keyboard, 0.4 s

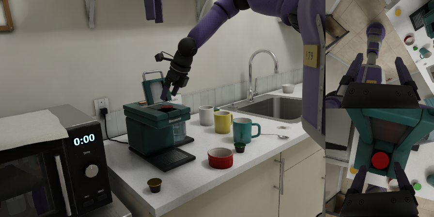R 8 166 847, -40 87 29, 58 -1 82, 58. L -10 -63 532, 0 100 0, 18 0 98, 68. Camera 1340, -2 25 97, 100 9 0

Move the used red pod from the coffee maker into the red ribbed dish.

R> a1 f3 L> d1
